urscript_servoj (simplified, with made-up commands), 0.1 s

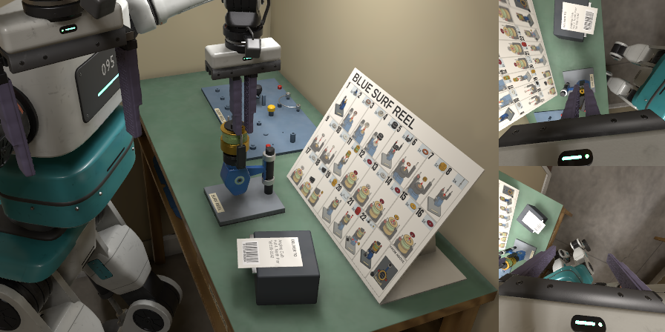R joints 164 61 -110 116 143 -115 100, 243 -279 405, 0 0 -100, -63 -78 0, 128. L joints 107 33 -85 115 109 -97 25, 361 102 229, 0 1 -100, -85 -53 -1, 12. Torso joints 318. Base. Camera 552 -786 757, -16 81 -56, 98 20 1
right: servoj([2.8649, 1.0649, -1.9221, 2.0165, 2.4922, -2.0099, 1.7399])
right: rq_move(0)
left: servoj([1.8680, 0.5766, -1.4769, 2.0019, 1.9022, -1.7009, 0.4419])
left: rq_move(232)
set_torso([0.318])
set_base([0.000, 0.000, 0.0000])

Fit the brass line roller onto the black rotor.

left: servoj([1.8610, 0.5755, -1.4781, 2.0004, 1.8967, -1.6942, 0.4333])
left: rq_move(255)
set_base([0.000, 0.000, 0.0002])
